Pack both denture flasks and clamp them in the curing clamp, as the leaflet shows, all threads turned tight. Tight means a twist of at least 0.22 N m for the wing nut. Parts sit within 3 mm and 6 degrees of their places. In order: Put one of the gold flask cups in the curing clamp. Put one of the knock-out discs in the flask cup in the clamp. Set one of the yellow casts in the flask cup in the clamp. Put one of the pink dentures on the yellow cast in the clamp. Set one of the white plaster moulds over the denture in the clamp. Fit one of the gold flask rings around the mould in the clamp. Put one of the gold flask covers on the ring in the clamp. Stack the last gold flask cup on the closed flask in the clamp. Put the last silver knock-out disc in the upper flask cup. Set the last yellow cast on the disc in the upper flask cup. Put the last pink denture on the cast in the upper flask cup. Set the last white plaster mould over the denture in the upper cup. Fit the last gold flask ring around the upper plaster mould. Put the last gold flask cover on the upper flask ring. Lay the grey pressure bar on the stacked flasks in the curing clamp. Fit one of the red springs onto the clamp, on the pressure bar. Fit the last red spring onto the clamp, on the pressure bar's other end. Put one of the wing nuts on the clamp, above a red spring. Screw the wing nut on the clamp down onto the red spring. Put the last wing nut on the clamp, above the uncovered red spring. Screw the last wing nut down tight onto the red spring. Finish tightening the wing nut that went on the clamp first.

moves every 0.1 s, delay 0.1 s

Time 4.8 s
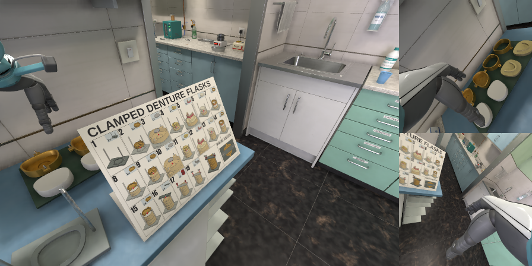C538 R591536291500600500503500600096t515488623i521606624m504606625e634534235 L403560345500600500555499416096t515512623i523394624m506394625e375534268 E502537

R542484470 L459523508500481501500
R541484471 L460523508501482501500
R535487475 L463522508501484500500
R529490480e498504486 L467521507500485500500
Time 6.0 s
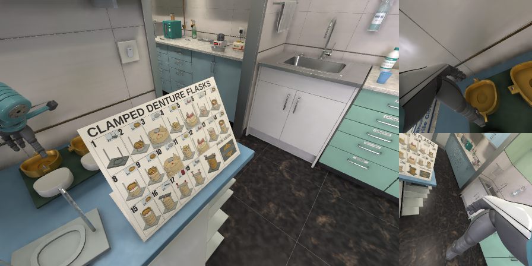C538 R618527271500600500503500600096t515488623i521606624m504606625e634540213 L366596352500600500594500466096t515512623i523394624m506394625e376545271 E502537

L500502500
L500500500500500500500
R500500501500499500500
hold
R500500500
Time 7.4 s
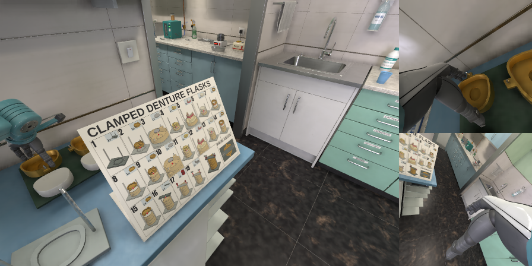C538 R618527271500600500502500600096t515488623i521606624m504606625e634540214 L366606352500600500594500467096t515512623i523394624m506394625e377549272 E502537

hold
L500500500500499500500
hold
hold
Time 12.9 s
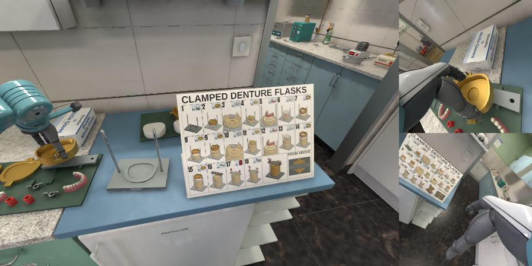C538 R618527271500600500502500600096t515488623i521606624m504606625e635540214 L388592351500600500586500449087t515504625i523405626m506400625e377544272 E502537

hold
E507501
E529505
E561511
E592516
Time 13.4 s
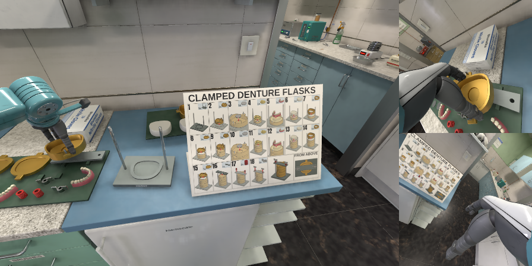C538 R619527267500600500506500600096t515488623i521606624m504606625e634539209 L392592355500600500584500446087t516504625i523405626m506400625e378544276 E504538

E611519
E611519
E593516
E560511
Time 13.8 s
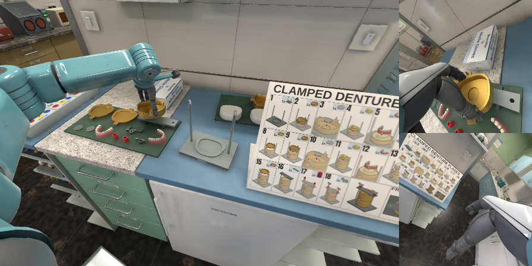C543 R623525208500600500552500586096t515488623i521606624m504606625e609538150 L463590391500600500549500413087t516504625i523405626m506400625e414542328 E531542

hold
Lt500472501
hold
hold
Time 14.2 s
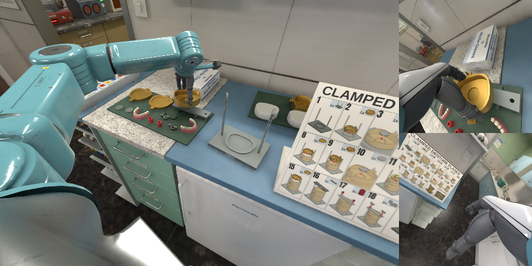C544 R619524190500600500564500577096t515488623i521606624m504606625e596537134 L488590395500600500536500407087t515504625i523405626m506400625e430541340 E540544

hold
hold
L513496496500503500500
L527495491500507500500
L541495487500510500500
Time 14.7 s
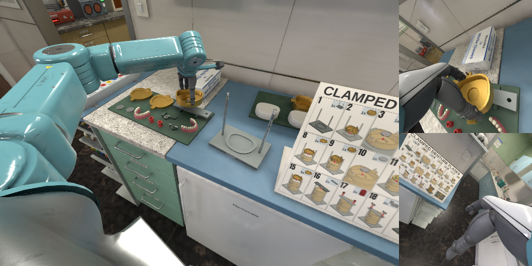C544 R619524189500600500564500577096t515488623i521606624m504606625e596537134 L492589394500600500533500406086t515504625i523405626m506400625e432541340 E540544

L546496486500513500500
L549497486500515499500
L549498486500515499500e528498504
L549498485501516500500e529497503
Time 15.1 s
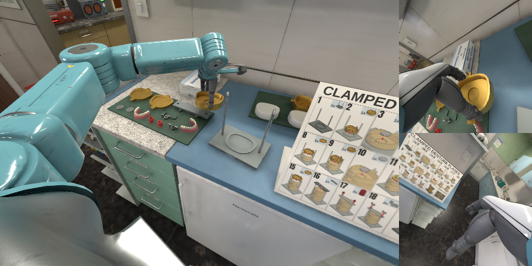C544 R619524189500600500564500577096t515488623i521606624m504606625e596537134 L511589389500600500514500401086t515504625i523405626m506400625e442542343 E540544

L549497484501516500500e530498502
L548498482500516499500e529500501
L545499479500515499500e528501500
L538502471500514500500e522502499
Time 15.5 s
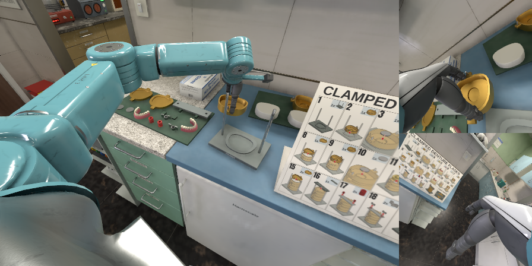C544 R618524189500600500564500577096t515488623i521606624m504606625e596537134 L531589382500600500491500400086t515504625i523405626m507400625e455541344 E540544

L528504463500513500500e513503499
L510507456500509499500e499503500
L494509454500505499500e490504500
L485509458e488505500
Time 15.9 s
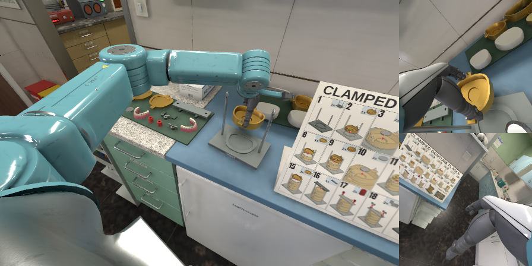C544 R618524189500600500564500577096t515488623i521606624m504606625e596537134 L540593365500600500475500403086t515504625i523405626m507400625e460543343 E540544

L484509465e489505500
L489510477e494505500
L495509488e498504500
L498504495e500502500
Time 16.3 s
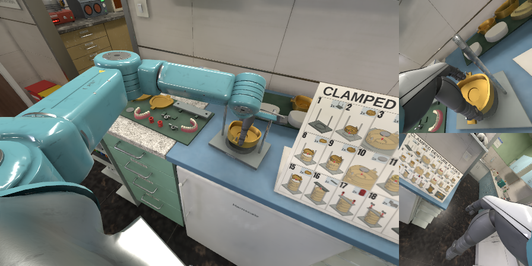C544 R619525189500600500564500577096t515488623i521606624m504606625e596537134 L535598353501600500474501403086t515504625i523405626m507400625e456546344 E540544

L499500498
hold
hold
hold
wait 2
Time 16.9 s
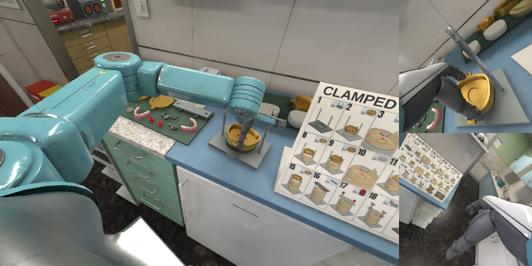C544 R619525189500600500564500577096t515488623i521606624m504606625e596537134 L535599352500600500474500403086t515504625i523405626m507400625e456546343 E540544

L499497500500500499500
L498499501501500496500
L497501502501500495500
L498503501
L500503500
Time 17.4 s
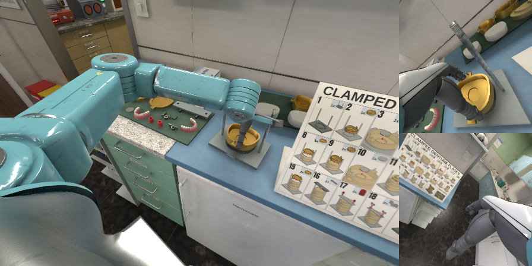C544 R619525189500600500564500577096t515488623i521606624m504606625e596537134 L534600352504600501474502403086t515504625i523405626m507400625e453547343 E540544

L500504499
L500502500
L499501500
L500500500
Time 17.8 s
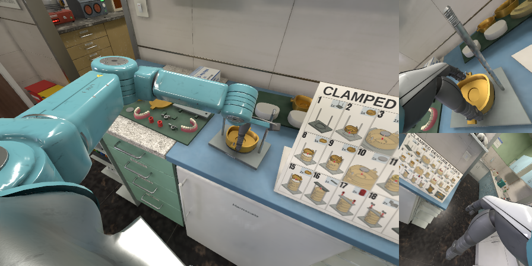C544 R619525189500600500564500577096t515488623i521606624m504606625e596537134 L534602353505600501474502403086t515504625i523405626m507400625e453549343 E540544

L500501499
L500502499
L500502500
L499502500
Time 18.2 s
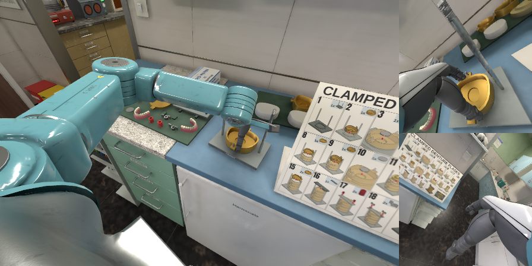C544 R619525189500600500564500577096t515488623i521606624m504606625e596537134 L534604353505600501474502403086t515504625i523405626m507400625e453549343 E540544

hold
hold
L500498500
Lt501472502i500516501m499515500
hold
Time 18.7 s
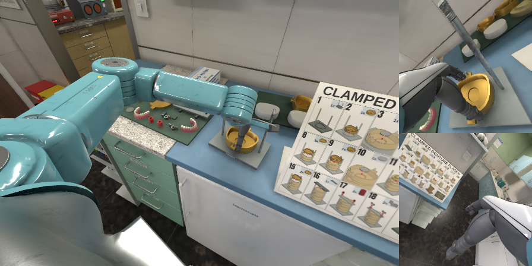C544 R619525189500600500564500577096t515488623i521606624m504606625e596537134 L534604353505600501474502403086t515504625i523405626m507401625e453549343 E540544

hold
L500498500
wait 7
L500500500t501478502i500513501m499512500
L500502499t500492502i500505501m500505501
L500504499t500501500i500499500m500499500
Li500499500m500499500
Lt501500500i500498500m500498500
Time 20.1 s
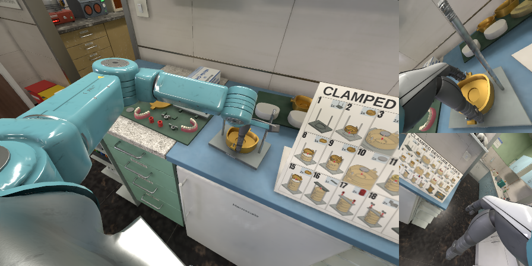C544 R619525189500600500564500577096t515488623i521606624m504606625e596537134 L534604353505600501474502403091t515507624i524404626m506399626e453550343 E540544

Lt500501500i500498500m500498500
Lt500503499i500494500m500495500
Lt500504499i500494500
Li500494499
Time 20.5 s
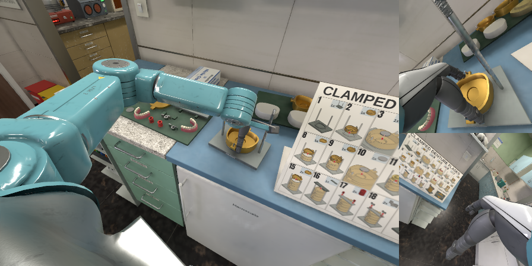C544 R619525189500600500564500577096t515488623i521606624m504606625e596537134 L534604353505600501474502403096t515510624i524398625m506395626e453550343 E540544

hold
L500499500
L500490500
L500480500
L500477500
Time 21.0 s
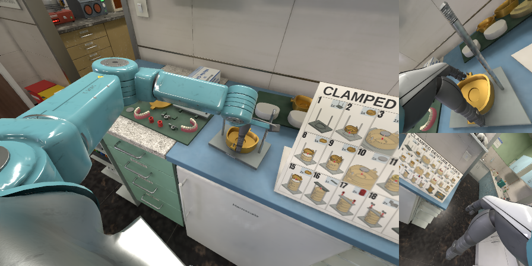C544 R619525189500600500564500577096t515488623i521606624m504606625e596537134 L534602353505600501474502403096t515512623i524396625m506394626e453549343 E540544

L500480500
L500488500
hold
hold
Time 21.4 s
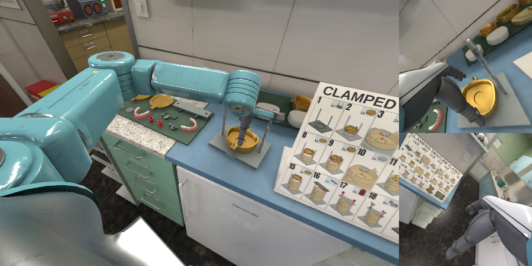C544 R619525189500600500564500577096t515488623i521606624m504606625e596537134 L534595353505600501474502403096t515512623i524396625m506394626e453546344 E540544

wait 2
Lm500501500
Li498498499m499514500
Li495498499m498541489
Li493498499m499556466
Li494498499m501544453
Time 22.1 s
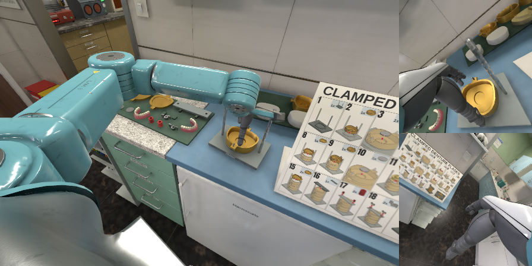C544 R619525189500600500564500577096t515488623i521606624m504606625e596537134 L534595353505600501474502403087t515512623i520396625m505424620e453546344 E540544

Lm501520463
Lm501505482
Lm500501494
hold
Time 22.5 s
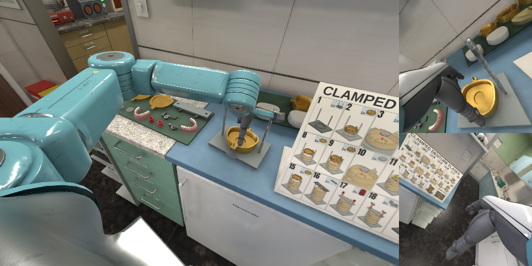C544 R619525189500600500564500577096t515488623i521606624m504606625e596537134 L534595353505600501474502403072t515512623i515395624m506456576e453546344 E540544

L501497507t500496501i500505501
L502492520500500501500t500490501i500510501
L504487534500501502500t500488501i500512501
L506485545500501502500t500489499i500513494e504489500
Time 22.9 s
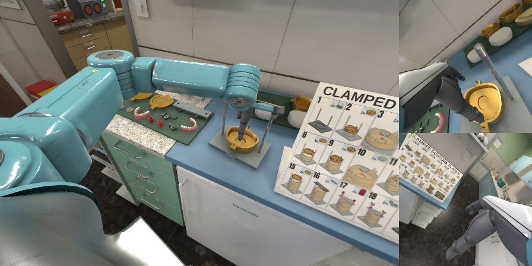C544 R619525189500600500564500577096t515488623i521606624m504606625e596537134 L535594357504600501474502403064t515508624i515401625m506456575e453545344 E540544

L503485551500501502500t500490494i500513488e503489500
L495487551500501502500t500488487i501513483e499492500
L482491547t500488484i500507490e489496500
L467494539500501501500t499495491i500503494
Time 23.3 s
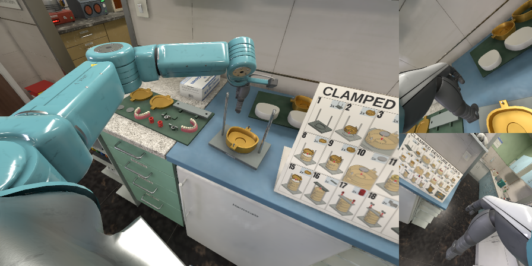C544 R619525189500600500564500577096t515488623i521606624m504606625e595537134 L534587379501600500473500404035t516489616i516421611m506456575e454542344 E540544

L455498528t500495493i500501498
L449502519t500498500i500502500m500500499
L447504512t500499498i500501500
L446505510t500499499
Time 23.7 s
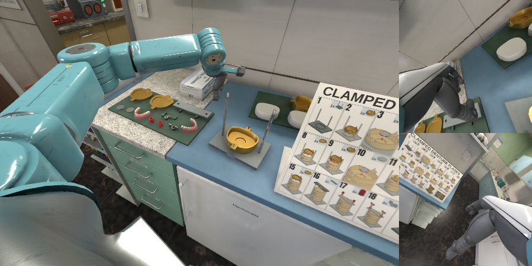C544 R619525189500600500564500577096t515488623i521606624m504606625e596537134 L515587390500600500472500404029t516484608i516424608m506456574e441542343 E540544

L446505509
L446505508
L446505508
L446505509
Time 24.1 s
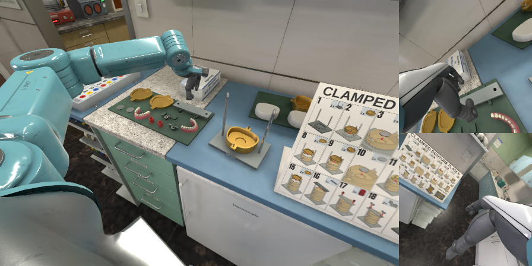C544 R619525189500600500564500577096t515488623i521606624m504606625e596537134 L492589394500600500472500404027t516483607i516424608m506456574e422543337 E540544

L446505509
L446505509
L445505509
L445505509
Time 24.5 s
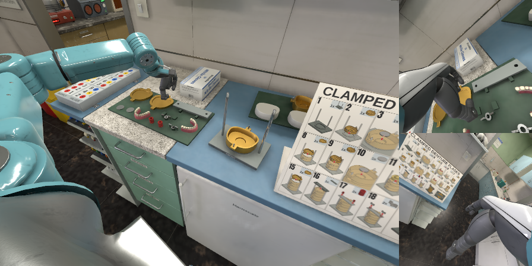C544 R619525189500600500564500577096t515488623i521606624m504606625e596537134 L472591397500600500472500404027t516482607i516424608m506456574e408542328 E540544

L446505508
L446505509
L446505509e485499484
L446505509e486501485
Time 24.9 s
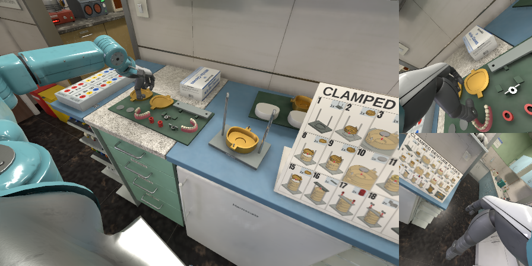C544 R619525189500600500564500577096t515488623i521606624m504606625e596537134 L446593402500600500472500404027t516482607i516424608m506456574e398540320 E540544

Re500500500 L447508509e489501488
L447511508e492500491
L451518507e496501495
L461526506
